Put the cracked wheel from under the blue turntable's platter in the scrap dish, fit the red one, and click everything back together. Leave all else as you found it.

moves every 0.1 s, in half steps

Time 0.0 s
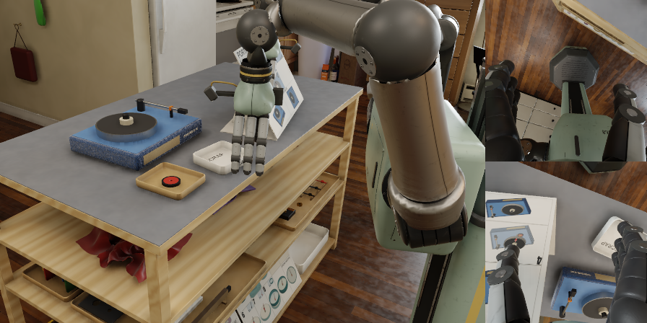C527 R516600565501600499484500401126t500425645i523574647m500574647r477574647e592532573 L505597453500600501516499599126t500576645i523426647m500426647r477426647e546529387

R502498498 L502498498
R502496498 L502496498
R502486498e496488499 L502488498e498490502
R502476498e496476501 L502476498e498476500
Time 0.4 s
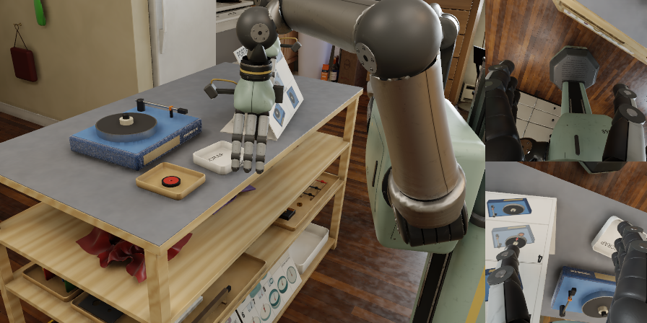C527 R516598565501600499484499401126t500425645i523574647m500574647r477574647e592531573 L505595453500600501516499599126t500576645i523426647m500426647r477426647e546528387

R502464498e498464502 L502466498e496464499
R502456498e496458499 L502458498e498458502
R500448498e497454493 L500448498e503454505
R500446498e496454491 L500446498e505454507
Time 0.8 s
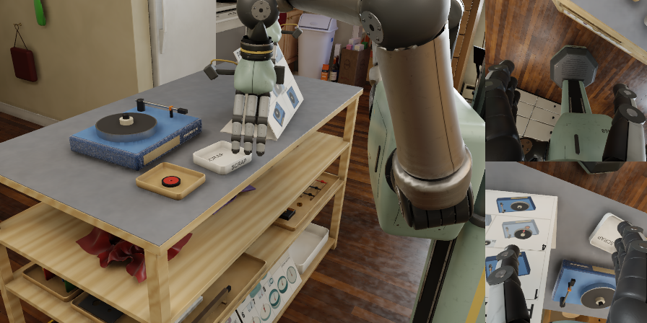C527 R516588565501600499485499401126t500425645i523574647m500574647r477574647e592522572 L505585453500600501516499599126t500576645i523426647m500426647r477426647e546519387

R502452498e497456495 L502452498e501458504
R502458498e498460500 L502458498e498460502
R502458498e498458500 L502458498e498458500
R502456498e498458500 L502456498e498458500
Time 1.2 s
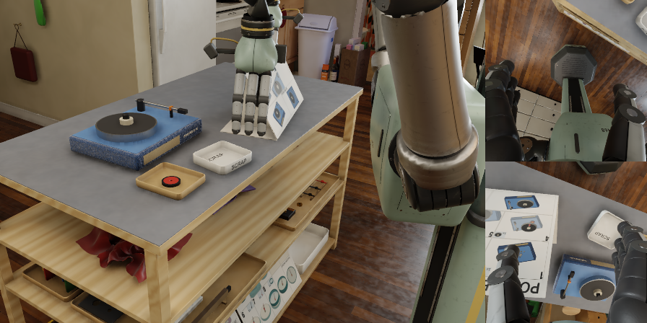C527 R516579565501600499485499401126t500425645i523574647m500574647r477574647e592513571 L505576453500600501516499599126t500576645i523426647m500426647r477426647e547510387

R502456498e496458499 L502456498e500458502
R502458498e496458501 L502458498e498458502
R502458498e496458501 L502460498e496460499
R502454498e496458499 L500456498e498458502
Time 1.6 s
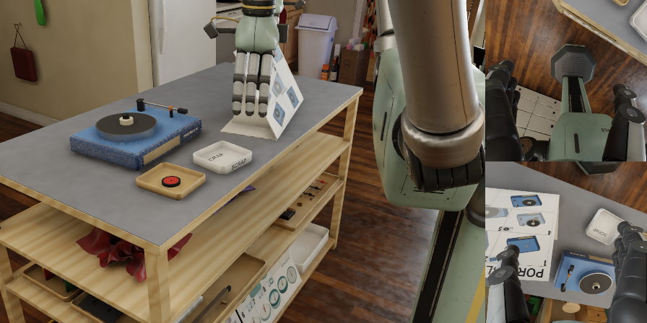C527 R516570565501600499485499401126t500425645i523574647m500574647r477574647e592504572 L505567453500600501516499599126t500576645i523426647m500426647r477426647e547501387

R503454497e496458499 L501456496e500458502
R503458497e498458500 L503460497e498460500
R502460498e498460500 L502460498e498460500
R500458498e496458499 L502456498e498458502
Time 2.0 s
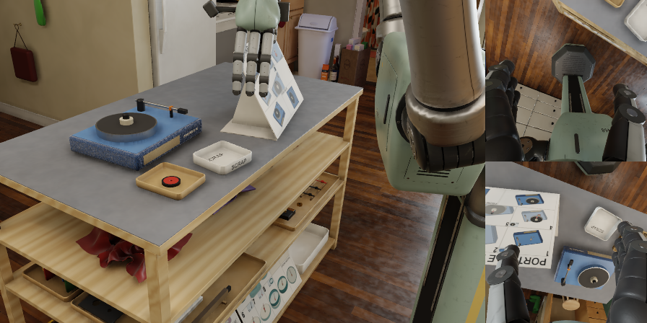C527 R516560565501600499485499401126t500425645i523574647m500574647r477574647e592495572 L505557453500600501516499599126t500576645i523426647m500426647r477426647e547492387

R502458498e496460501 L502458498e498460502
R502460498e498460502 L502460498e498460502
R502466498e497462505 L502468498e494462499
R502476498e496472507 L502478498e491472496
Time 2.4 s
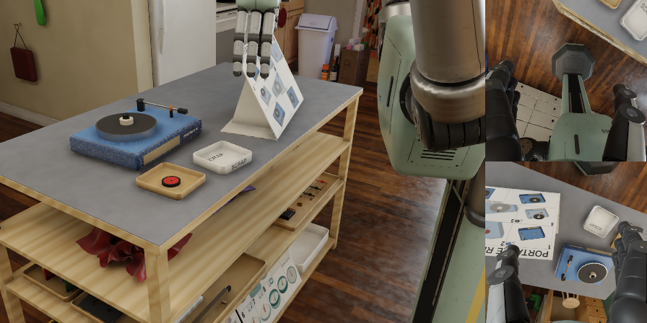C527 R517553565501600499484499401126t500425645i523574647m500574647r477574647e592486572 L505550453500600501516499599126t500576645i523426647m500426647r477426647e546483387

L502490498
hold
hold
hold
hold
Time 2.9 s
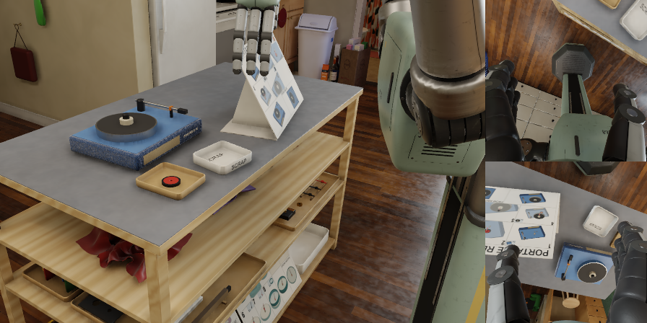C527 R516552565501600499484499401126t500425645i523574647m500574647r477574647e592485573 L505549453500600501516499599126t500576645i523426647m500426647r477426647e546482387

hold
B500500504
B500500514
B500500526
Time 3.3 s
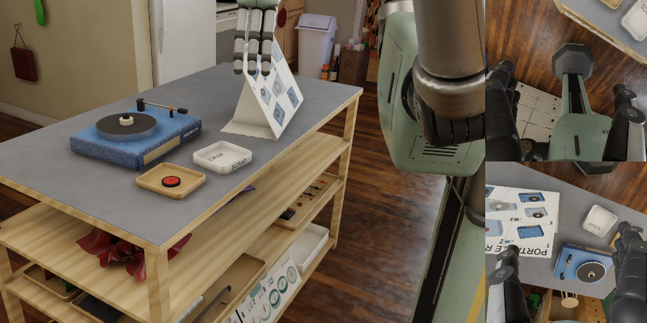C527 R516552565501600499485499401126t500425645i523574647m500574647r477574647e590485573 L506549452500600501515499599126t500576645i523426647m500426647r477426647e547482386

B500500538
B500500547
B500500557
L503498497 B500500563
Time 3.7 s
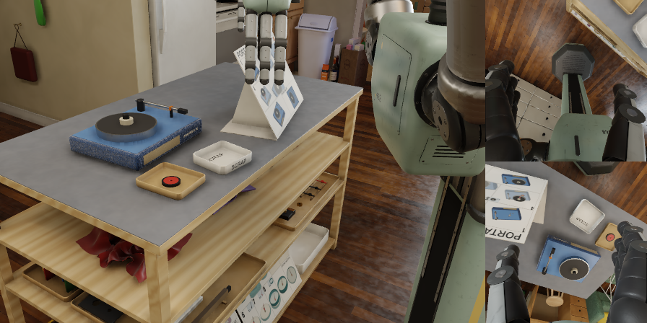C527 R502552550501600499500499400126t500425645i523574647m500574647r477574647e576484569 L508549437500600501500499600126t500576645i523426647m500426647r477426647e559482378

B500500570
B500500575
B500500578
B500500578
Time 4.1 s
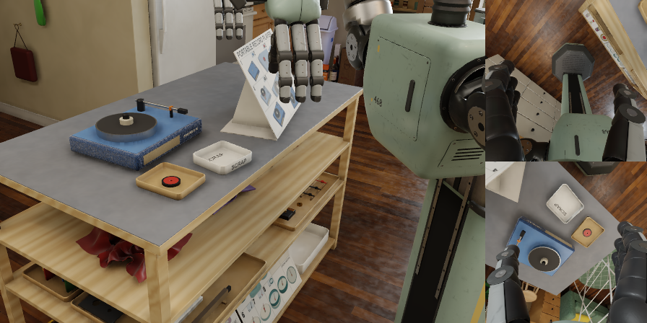C527 R486552525501600500522499402126t500425645i523574647m500574647r477574647e554484560 L517549417500600501478499598126t500576645i523426647m500426647r477426647e579482370

B500500578
B500500574
B500500570
B500500563
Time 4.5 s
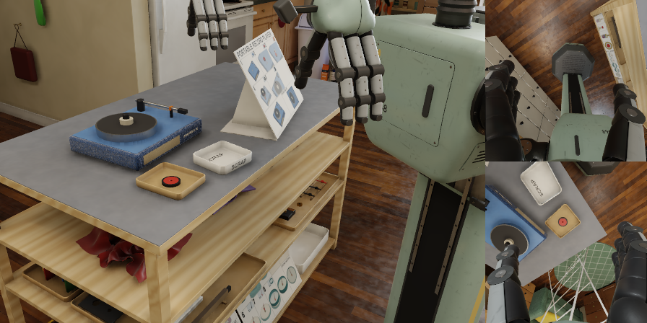C527 R476552496501600500543500410126t500425645i523574647m500574647r477574647e534484545 L530549397500600501457499590126t500576645i523426647m500426647r477426647e601482366

B500500556
B500500545
B500500535
B500500525
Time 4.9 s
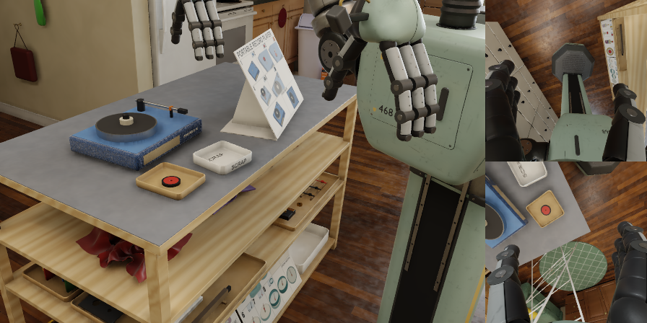C527 R473552477501600500556500417126t500425645i523574647m500574647r477574647e523484534 L541549387499600501445499583126t500576645i523426647m500426647r477426647e616482366

B500500512
hold
hold
hold
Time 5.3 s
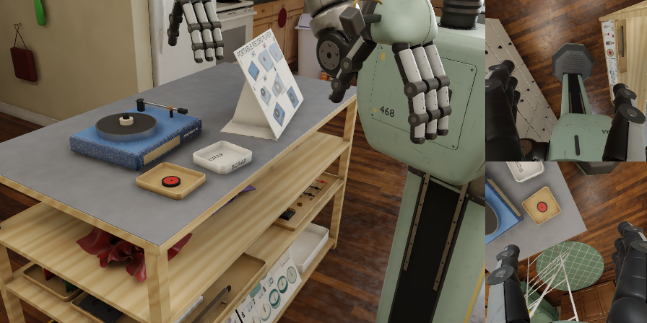C527 R472552474501600500557500418126t500425645i523574647m500574647r477574647e522484532 L543549386499600500443499582126t500576645i523426647m500426647r477426647e618482366

hold
hold
hold
Ri500506498r500506498
Ri500516492r500516492
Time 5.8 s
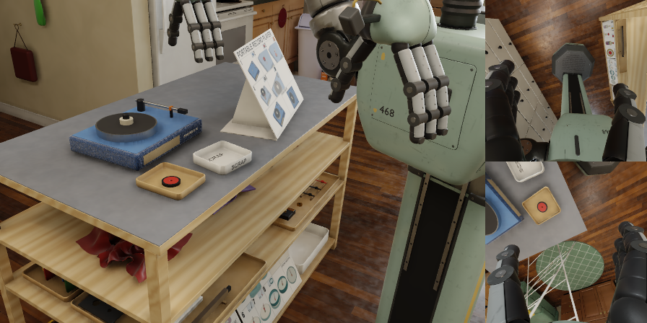C527 R472552474501600500557499418126t500425645i523577646m500574647r477577646e522484532 L542549386500600500443499582126t500576645i523426647m500426647r477426647e618482366

Ri500516491r500516491
Ri500523485r500523485
Ri500516489r500516489
Ri500512491r500512491
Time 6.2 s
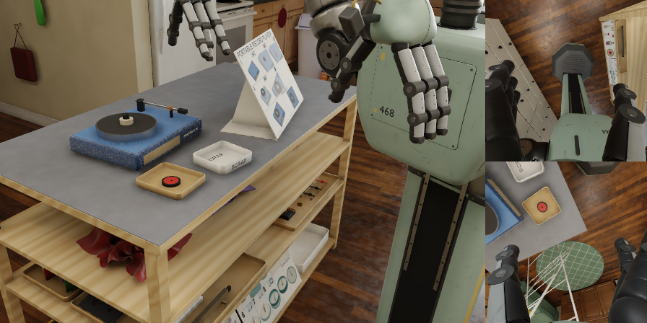C527 R472552474501600500557499418126t500424645i523600632m500574647r477600632e522484532 L542549386500600500443499582126t500576645i523426647m500426647r477426647e618482366

hold
hold
R490508516t500502500m500498500e502500502
R477518532t500506500m500495500e503502507
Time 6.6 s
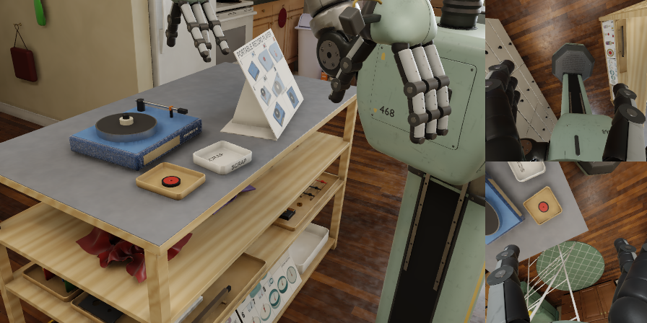C527 R471554477501600500557500418126t500425645i523603629m500572647r477603629e522484533 L543549386499600501443499582126t500576645i523426647m500426647r477426647e618481366

R465528548500496500500t500509500m500492500e495508515
R459534557500492500500t500510500m500490500e487516522
R454538564500488500500t500510500m500489500
R451540565498486500500t500509500m500489500
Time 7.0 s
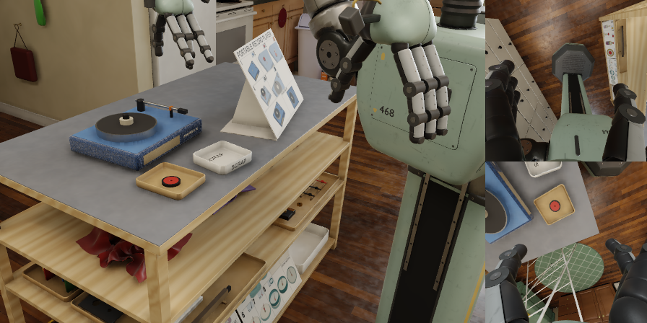C527 R461562489502600500563499422106t500437646i523603629m500560647r477603629e520487537 L542549386500600500443499582126t500576645i523426647m500426647r477426647e618482366

R451540565498484500500m500489499
R454538564500484502500t500506499m500489499
R454538564500486502500t500506500m500489500
R454538564500486500500t500507499m500489500
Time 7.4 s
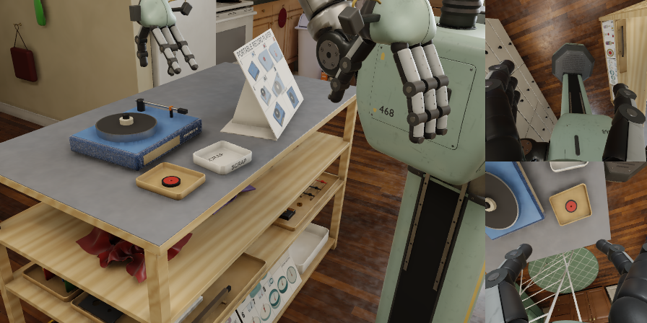C527 R450571503502600498571497430086t500444645i523603629m500547646r477603629e516492541 L542549386499600500443499582126t500576645i523426647m500426647r477426647e618482366

R451538565500486500500t500508499m500489500
R452538561500486500500t500509500m500488500
R454538562500486500500t500509500m500488500
R454538562500484500500t500509500m500488500
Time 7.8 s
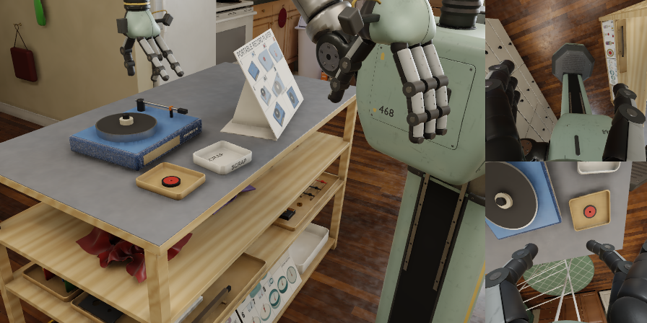C527 R438580517504600498579496438063t500453645i523603629m500534647r477603629e510496542 L542549386499600500443499582126t500576645i523426647m500426647r477426647e618482366

R454538564500484500500t500509500m500488500
R454538564500486502500t500509500m500490500
R454540564500486502500t500509500m500495500
R454542564500486500500t500511500m500497500
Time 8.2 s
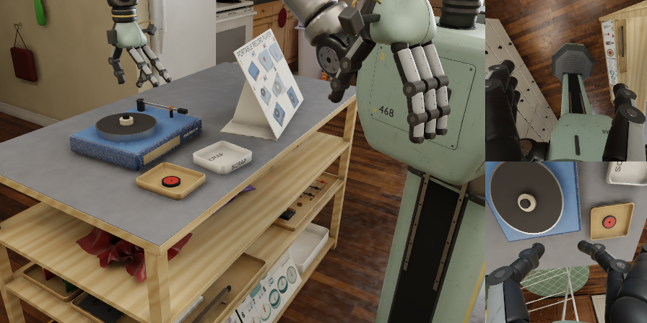C527 R427589531504600497585495448044t500462645i523603629m500523646r477603629e503502540 L542549386499600500443499582126t500576645i523426647m500426647r477426647e618482366

R452542561500484500500t500512500
R455542558500486500500t500512500
R460544555502492502500t500503499m500494499
R463542549502496502500t500509497i500497502m500483494r500497502
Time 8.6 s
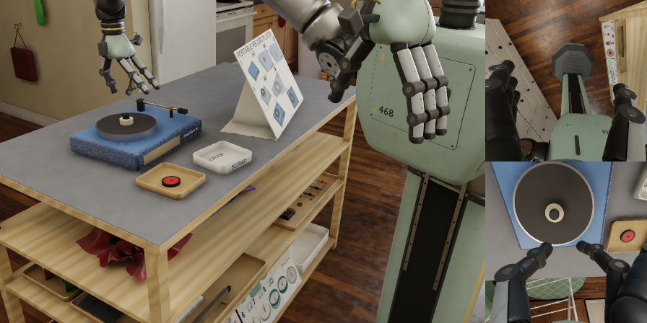C527 R417599544505600498589494455030t500472645i523603629m500520646r477603629e493510535 L542549386499600500443499582126t500576645i523426647m500426647r477426647e618482366

R473538539t500502500i500499500m500501500r500499500
R485532523t500504500m500499500
R494518509t500501501i500502498m500509503r500502498
Ri500502498r500502498
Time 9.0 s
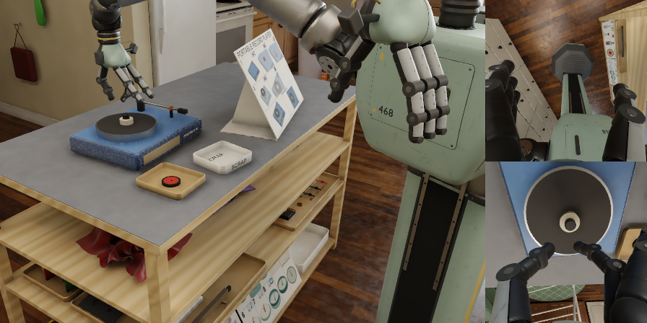C527 R413605548505600498589494456025t500476644i523598633m500519646r477598633e489517535 L542549386500600500443499582126t500576645i523426647m500426647r477426647e618482366

R504496499
hold
Ri500503498r500503498
hold
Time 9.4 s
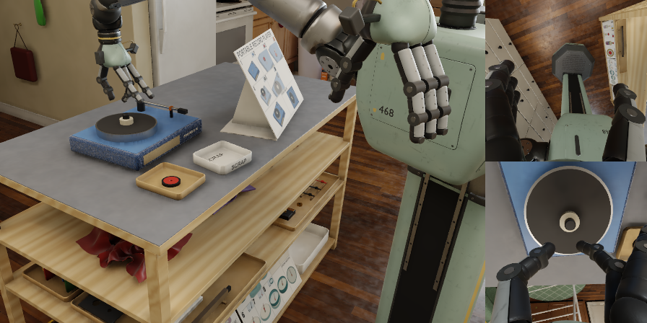C527 R414605548505600498589495456028t500476645i523597634m500521646r477597634e489517535 L542549386499600500443499582126t500576645i523426647m500426647r477426647e618482366

Ri500504497r500504497
R505496497i500505496r500505496
hold
hold
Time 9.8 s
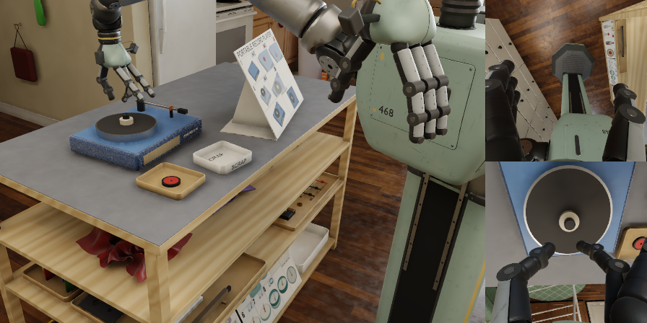C527 R414605548505600498589495456028t500476645i523602630m500521646r477602630e489516535 L542549386500600500443499582126t500576645i523426647m500426647r477426647e618482366

hold
hold
R519510508
R532524513
R525540509
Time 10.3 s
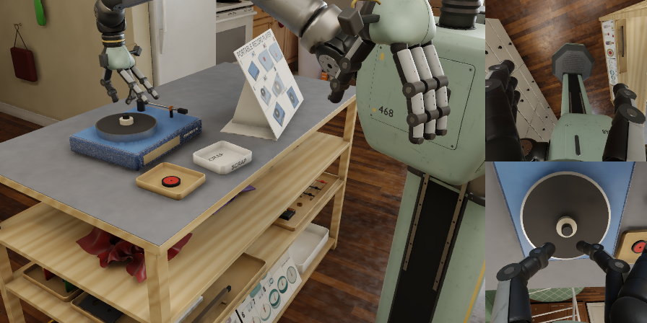C527 R417608549505600498589495456028t500476645i523603629m500521646r477603629e491516539 L542549386500600501443499582126t500576645i523426647m500426647r477426647e618482366

R512550502t500501500m500499500
R504548499t500504500m500495500
R502534498
R502516498t500504500m500495500
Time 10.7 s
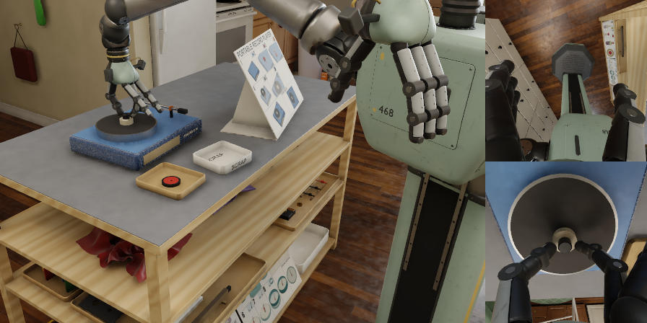C527 R418618550505600498589495456022t500478645i523603629m500518646r477603629e490520542 L542549386500600500443499582126t500576645i523426647m500426647r477426647e618482366

Rt500504500m500495500
Rt500504500m500495500
Rt500499500m500498500
Rt500509497i500498502m500487494r500498502
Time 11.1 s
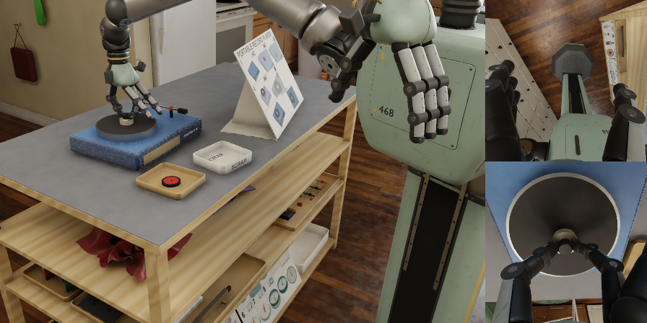C527 R418618550505600498589495456018t500480645i523603629m500515647r477603629e490521542 L542549386499600500443499582126t500576645i523426647m500426647r477426647e618482366

Rt500518492i500495504m500473486r500495504
Rt500526487i500494505m500464478r500494505
R504492499i500494505r500494505
R504488499t500525488i500494505r500494505
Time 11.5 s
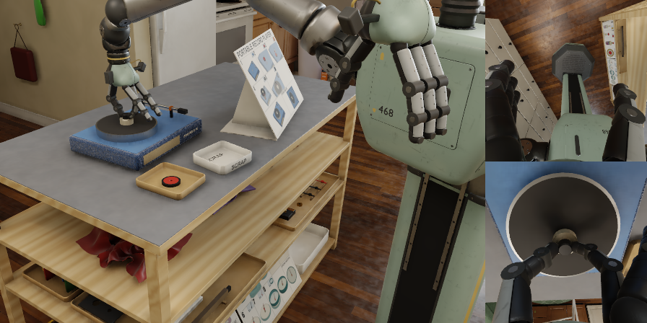C527 R418618550505600498589495456014t500482644i523597634m500513646r477597634e490521542 L542549386500600500443499582126t500576645i523426647m500426647r477426647e618482366

R502484498i500494505r500494505e497504497
R502478498i500493505r500493505
R504474499
R504472499
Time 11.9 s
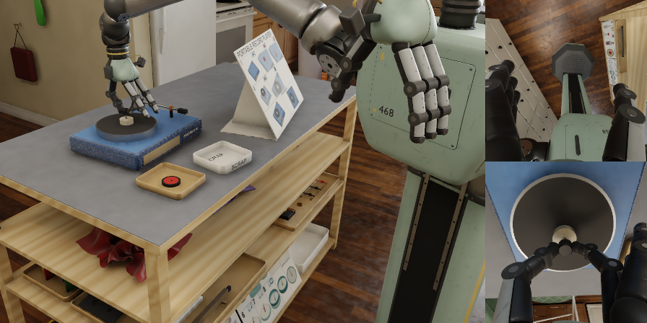C527 R418614550504600498589495456013t500483644i523589640m500513646r477589640e491520542 L543549386499600500443499582126t500576645i523426647m500426647r477426647e618482366

R504472501i500497502r500497502
R502480500
hold
hold
hold
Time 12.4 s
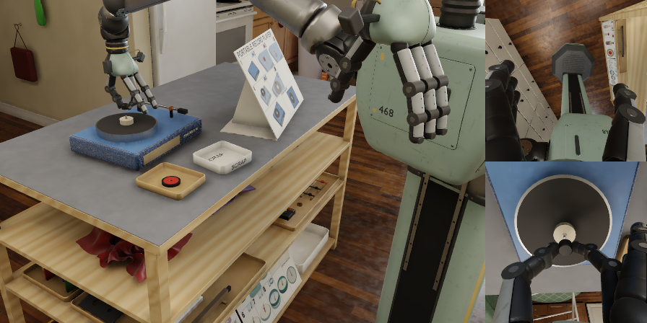C527 R418611550505600498589495456013t500483644i523587641m500513646r477587641e491518541 L542549386500600500443499582126t500576645i523426647m500426647r477426647e618482366

R530502502
R560508507500494500500
R584510508500478500500
R600512509500464500500
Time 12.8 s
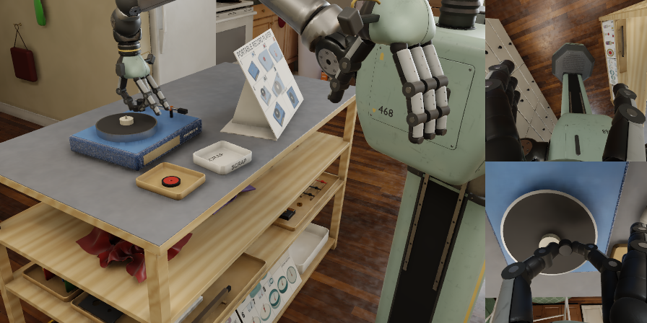C527 R428613551505600498592495462013t500483644i523587641m500513646r477587641e499515550 L542549386500600500443499582126t500576645i523426647m500426647r477426647e618482366

R607516508500456500500
R607520508500454498500
R607524508500454498500
R603528507500456498500
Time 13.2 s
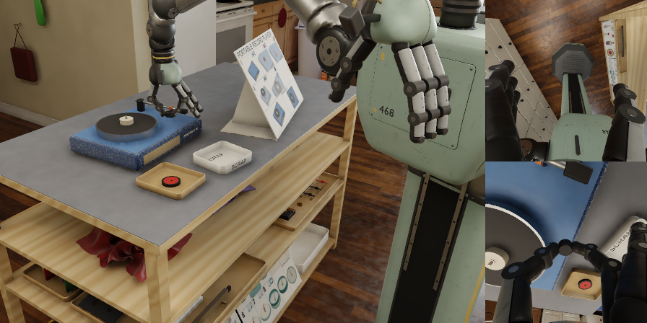C527 R451618553505600500600495495013t500483644i523587641m500513646r477587641e516511563 L542549386500600501443499582126t500576645i523426647m500426647r477426647e618482366

R601536507500454498500
R596546508500454500500
R587558506500454500500
R573564505500458498500
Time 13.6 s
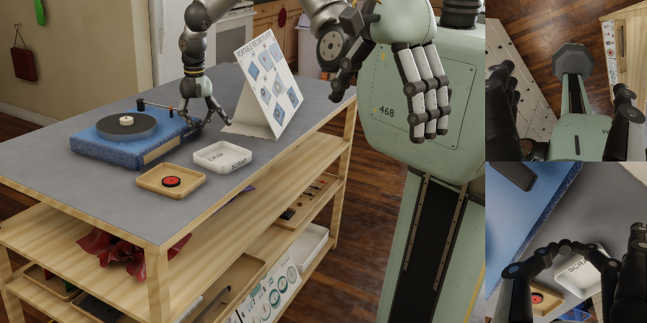C527 R471628555504600502596495529013t500483644i523587641m500513646r477587641e526508567 L543549386500600501443499582126t500576645i523426647m500426647r477426647e617482366

R549562502500474498500
R528554502
R514540501
R508528500500500500500
